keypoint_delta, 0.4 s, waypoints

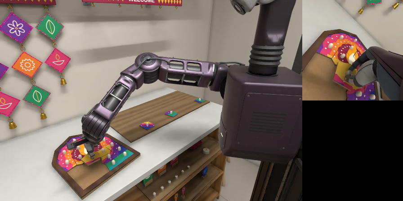R -234 441 522, -1 100 3, -57 -3 82, 3, tips 12 28 104, 13 50 105, 5 37 60, -8 34 53, -18 33 48. Base. Camera 1255, -1 40 91, 100 3 0

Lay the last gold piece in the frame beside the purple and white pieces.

R500502496496499504502499497t501502500i500498500m500500500r500500500l500500500 B500500500
